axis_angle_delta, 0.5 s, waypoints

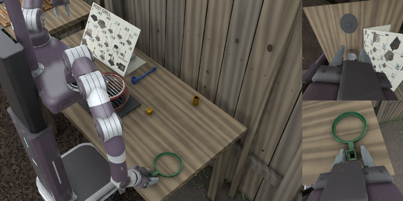R 128 -538 25, 73 -1 -68, -2 -100 -1, 50. L 363 490 282, -1 -1 -100, 96 -26 0, 50. Base. Camera -440 -1177 1427, 46 51 -73, 74 -67 0

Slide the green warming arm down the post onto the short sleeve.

right position: 0.0 0.1 0.4; rotation: 0.75 -0.17 0.64 0.1; gripper: 0.0
left position: 0.0 0.0 0.0
base: 0.0 0.0 0.0
